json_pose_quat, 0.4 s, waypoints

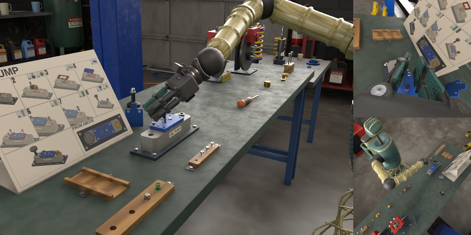R 747 237 113, 55 63 -55, 76 -65 0, 19. Camera 326 1094 453, 35 -87 -36, -93 -38 0
{"arm": {"position": [0.747, 0.237, 0.113], "rotation": [0.195, -0.801, -0.368, -0.430], "gripper": 0.019}}

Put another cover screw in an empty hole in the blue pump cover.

{"arm": {"position": [0.709, 0.229, 0.139], "rotation": [0.190, -0.807, -0.358, -0.429], "gripper": 0.023}}
